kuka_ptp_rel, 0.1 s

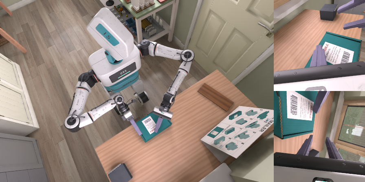R joints 101 39 -107 136 29 -88 14, 513 -121 934, 87 2 -49, 49 1 87, 50. L joints 97 37 -110 103 76 -22 19, 561 -10 872, 44 -67 -60, -84 -54 0, 0. Torso joints 260. Base. Camera 682 -133 1954, -39 14 -91, 53 84 -9

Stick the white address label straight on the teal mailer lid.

L: PTP_REL {A1 -0.38, A2 0.70, A3 0.53, A4 1.73, A5 -2.68, A6 -0.78, A7 2.46}
L: GRIP(0.4)
